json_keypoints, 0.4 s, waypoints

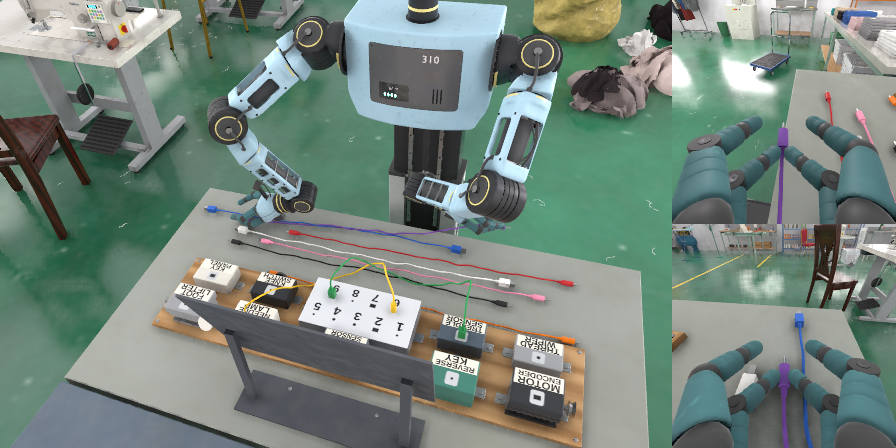R 176 -485 32, 11 -90 -42, -99 -12 1, 43, tips 18 -29 130, 19 30 131, -19 12 132, -19 -12 132. L 73 215 88, -14 89 -43, 99 15 0, 44, tips 19 30 131, 19 -30 131, -19 -10 130, -19 8 130. Base. Camera 1119 225 1085, -65 -29 -70, -33 94 -7
{"right": {"points": [162.8, -376.2, 82.2, 207.1, -480.7, 32.0, 144.4, -488.4, 32.4], "thumb": [18.4, -29.5, 130.4], "index": [18.6, 29.9, 131.1], "middle": [-18.6, 11.8, 131.7], "ring": [-18.6, -11.6, 131.9]}, "left": {"points": [89.6, 108.2, 140.2, 105.0, 219.9, 88.2, 41.6, 210.1, 88.0], "thumb": [18.6, 30.2, 131.4], "index": [18.6, -30.2, 131.2], "middle": [-18.6, -10.5, 130.2], "ring": [-18.6, 7.5, 129.5]}, "base": [0.0, 0.0, 0.000]}

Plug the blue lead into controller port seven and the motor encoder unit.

{"right": {"points": [162.5, -376.5, 82.3, 206.8, -480.9, 32.0, 144.0, -488.6, 32.5], "thumb": [18.5, -30.1, 130.7], "index": [18.6, 30.0, 131.4], "middle": [-18.6, 2.1, 127.8], "ring": [-18.6, -2.6, 128.4]}, "left": {"points": [51.8, 101.5, 174.6, 54.8, 214.8, 123.8, -7.0, 198.2, 123.6], "index": [18.6, -30.1, 131.5], "middle": [-19.6, 0.5, 125.2], "ring": [-18.6, -2.7, 124.3]}, "base": [0.1, -0.1, 0.000]}
